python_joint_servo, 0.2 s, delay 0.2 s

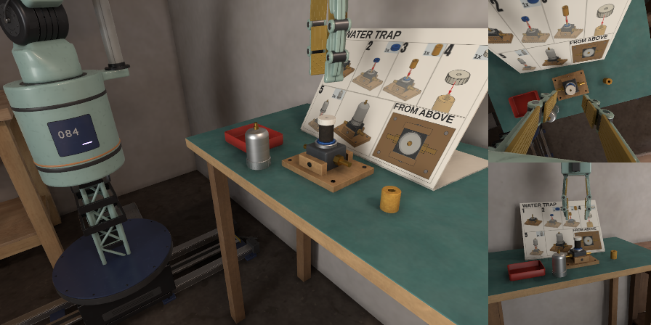R joints -30 44 82 0 54 143, 797 440 225, -1 -1 -100, 92 -40 -1, 68. Torso joints 162. Camera 1244 -16 330, -78 45 -43, 53 84 -9
arm.servo_j([-0.521, 0.767, 1.439, 0.000, 0.951, 2.504])
arm.gripper.move(0.068)
torso.move(0.162)

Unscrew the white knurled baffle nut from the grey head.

arm.servo_j([-0.519, 0.827, 1.477, 0.007, 0.840, 2.843])
